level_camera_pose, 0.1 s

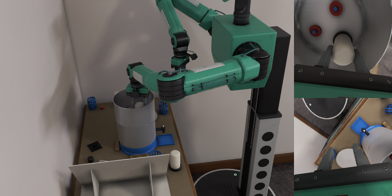R 130 764 1490, 0 100 0, -59 0 -81, 45. L -93 856 1366, 1 100 0, 96 -1 -28, 48. Base. Camera 1150, -3 51 86, 100 6 0
R532691622500600500441500419045 L477714592501600500596499472048 B500500500

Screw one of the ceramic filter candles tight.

L477715592500600500570500428038
